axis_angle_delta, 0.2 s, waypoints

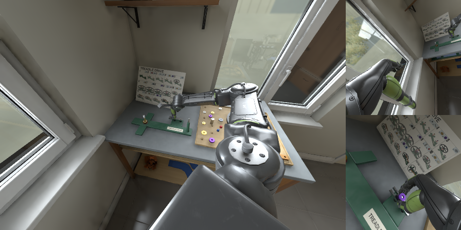R 476 -518 64, -1 -3 -100, 77 -64 1, 18, tips 14 29 124, 24 60 125, 6 63 125, -10 43 56, -22 42 50. L 205 271 500, 24 -11 -97, -87 43 -26, 96, tips 15 12 123, 21 -106 124, 4 -106 125, -13 -107 122, -28 -104 102. Base. Head -48 42. Camera 76 -62 617, 50 -55 -67, -74 -67 0

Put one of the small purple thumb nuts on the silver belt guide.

right position: -0.1 0.0 -0.1; rotation: -0.02 -0.02 -1.00 19.0; gripper: 0.3; thumb: 0.1 1.4 -0.3; index: -0.1 -0.6 -0.2; middle: 0.0 -0.6 -0.2; ring: 0.0 0.0 0.0; little: 0.1 -0.1 0.0
left position: 0.1 0.0 0.0
base: -0.1 0.0 0.0
